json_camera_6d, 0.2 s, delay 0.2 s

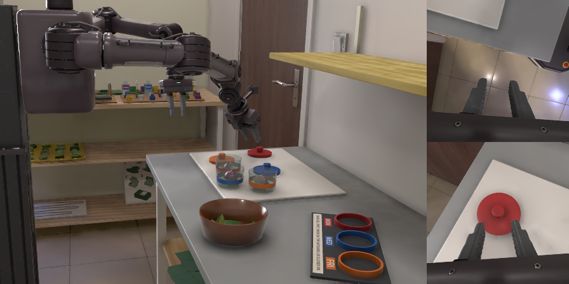R 134 -16 1696, 38 70 60, 71 19 -68, 37. L -130 -107 1801, 5 100 8, -91 8 -41, 31. Base. Camera 490, 2 -97 -25
{"right": {"position": [0.134, -0.016, 1.696], "rotation": [0.589, -0.687, 0.426, 0.711, 0.190, -0.677], "gripper": 0.037}, "left": {"position": [-0.130, -0.107, 1.801], "rotation": [0.420, 0.051, -0.906, -0.906, 0.081, -0.415], "gripper": 0.031}, "base": [0.000, 0.000, 0.000]}

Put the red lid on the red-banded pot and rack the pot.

{"right": {"position": [0.146, 0.011, 1.714], "rotation": [0.592, -0.689, 0.417, 0.705, 0.193, -0.682], "gripper": 0.037}, "left": {"position": [-0.130, -0.107, 1.802], "rotation": [0.420, 0.050, -0.906, -0.906, 0.081, -0.415], "gripper": 0.031}, "base": [0.000, 0.000, 0.001]}
